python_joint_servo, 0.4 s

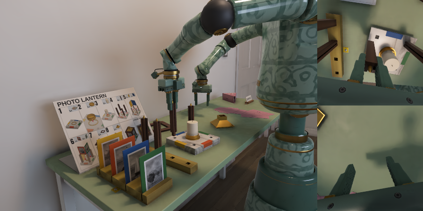R joints 77 56 -113 98 91 -64 -10, 401 -326 86, 1 1 -100, 97 -23 0, 62. L joints 87 25 -107 80 112 -82 44, 504 138 180, -1 0 -100, -58 -81 1, 19. Torso joints 449. Base. Camera 347 1006 394, 24 -94 -23, -97 -23 -5
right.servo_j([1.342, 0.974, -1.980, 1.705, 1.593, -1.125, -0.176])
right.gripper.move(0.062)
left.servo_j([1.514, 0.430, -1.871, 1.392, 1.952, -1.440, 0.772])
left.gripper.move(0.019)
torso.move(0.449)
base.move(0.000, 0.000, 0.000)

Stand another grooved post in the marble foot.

right.servo_j([1.341, 0.975, -1.979, 1.704, 1.593, -1.124, -0.179])
left.servo_j([1.485, 0.359, -1.861, 1.329, 1.940, -1.428, 0.768])
left.gripper.move(0.000)
